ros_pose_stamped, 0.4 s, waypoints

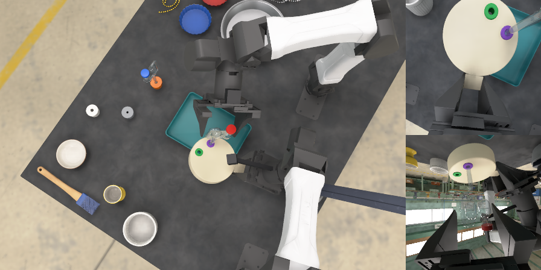R 279 -24 212, -27 87 -42, -89 -39 -22, 75. L 202 27 100, 44 18 -88, 10 -98 -15, 30. Camera 261 111 1001, 6 -14 -99, -93 -38 0
right_pose: {position: {x: 0.2786, y: -0.0242, z: 0.2117}, orientation: {x: -0.735, y: 0.410, z: 0.392, w: 0.370}}
right_gripper: {position: 0.0750}
left_pose: {position: {x: 0.2017, y: 0.0273, z: 0.0998}, orientation: {x: -0.970, y: -0.031, z: -0.227, w: 0.084}}
left_gripper: {position: 0.0300}

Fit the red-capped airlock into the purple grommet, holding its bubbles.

right_pose: {position: {x: 0.2846, y: -0.0331, z: 0.2133}, orientation: {x: -0.730, y: 0.415, z: 0.392, w: 0.376}}
left_pose: {position: {x: 0.2013, y: 0.0273, z: 0.0995}, orientation: {x: -0.970, y: -0.031, z: -0.226, w: 0.084}}
left_gripper: {position: 0.0251}
